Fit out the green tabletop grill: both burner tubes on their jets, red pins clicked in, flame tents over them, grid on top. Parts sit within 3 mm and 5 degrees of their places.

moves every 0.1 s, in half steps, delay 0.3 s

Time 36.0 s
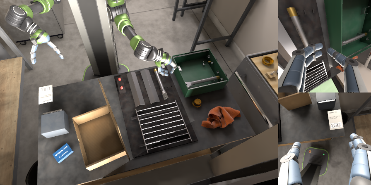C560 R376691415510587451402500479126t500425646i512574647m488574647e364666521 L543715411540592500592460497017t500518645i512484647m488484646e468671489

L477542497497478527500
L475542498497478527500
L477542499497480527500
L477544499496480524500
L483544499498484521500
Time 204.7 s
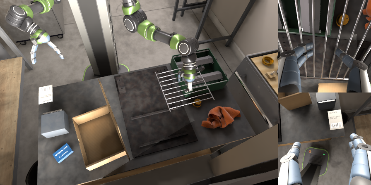C560 R376691415510587451402500479126t500425646i512574647m488574647e364665521 L563710387501600501526501403055t500536645i512464646m488464647e495665461

L587490611
L587490613
L573496605500500500500
L560506589
L539512562498500499500
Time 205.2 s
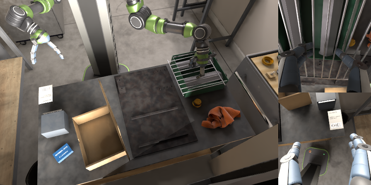C560 R376691415510587451402500479126t500425646i512574647m488574647e364666521 L582709410500600501526501403055t500536645i512464646m488464647e501664466

L520510535
hold
L498496504
hold
hold
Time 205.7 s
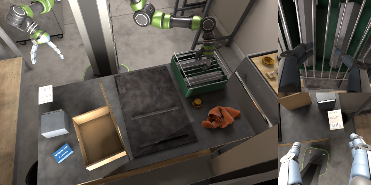C560 R376691415510587451402500479126t500425646i512574647m488574647e364666521 L593711424500600500526500403055t500536645i512464646m488464647e507663471

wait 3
L497494501
hold
hold
L499510502501500503500
L499524502500500504500
L499536502501500507500
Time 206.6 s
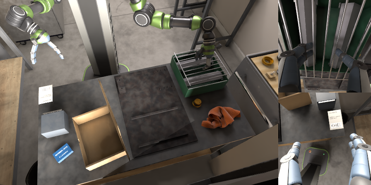C560 R376691415510587451402500479126t500425646i512574647m488574647e364666521 L592711424500600500526500403055t500536645i512464646m488464647e507663471

L499536502
L499532502
L497526501
L497520501
L497514501
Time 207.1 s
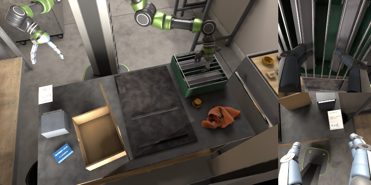C560 R376691415510587451402500479126t500425646i512574647m488574647e364666521 L593717424497600501526501403055t500536645i512464646m488464647e508662470

hold
L499502502
hold
hold
hold
